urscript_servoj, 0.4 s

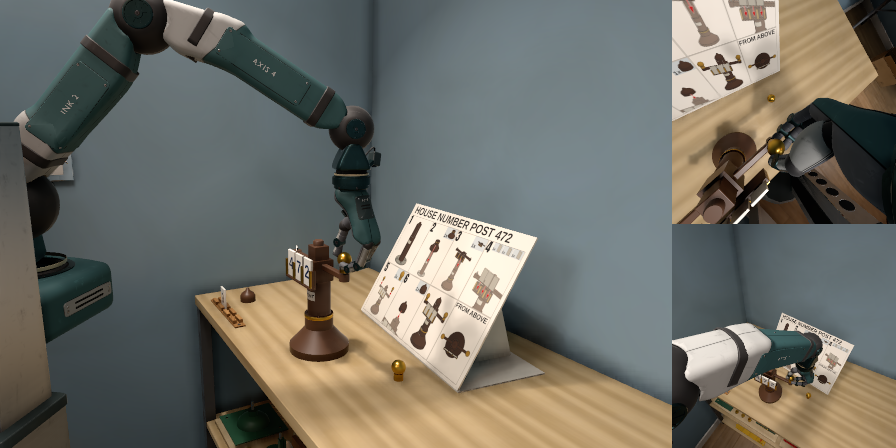R joints 71 31 92 57 61, 268 -478 1038, 40 45 -80, -52 -60 -60, 17, tips 13 27 124, 25 60 126, 6 57 125. Torso joints 679. Base. Camera -612 -610 1278, 97 16 -19, 17 -99 0
servoj([1.2306, 0.5354, 1.6114, 0.9948, 1.0562])
rq_move(211)
set_thumb([0.013, 0.027, 0.124])
set_index([0.025, 0.060, 0.126])
set_middle([0.006, 0.057, 0.125])
set_torso([0.679])
set_base([0.000, 0.000, 0.0000])

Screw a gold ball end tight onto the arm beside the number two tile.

servoj([1.2007, 0.4470, 1.7580, 0.9352, 2.0322])
rq_move(250)
set_thumb([0.017, 0.039, 0.121])
set_index([0.023, 0.053, 0.123])
set_middle([0.006, 0.054, 0.123])
set_base([0.000, 0.000, 0.0006])
